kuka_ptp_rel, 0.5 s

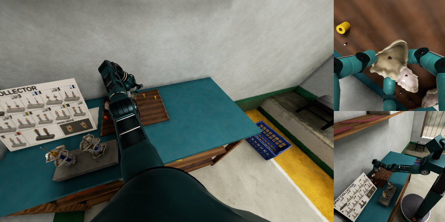R joints -23 73 34 -40 -92 -104, 692 175 78, 10 3 -99, -53 85 -3, 41, tips 0 -27 152, 25 14 152, -26 15 152. Torso joints 537. Base. Camera 107 -7 588, 64 -6 -77, -10 -100 0

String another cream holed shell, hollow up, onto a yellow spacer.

PTP_REL {A1 -0.02, A2 -0.08, A3 0.36, A4 -0.01, A5 -0.21, A6 -0.16}
GRIP(26.0)
SET_torso({t1 19.3})
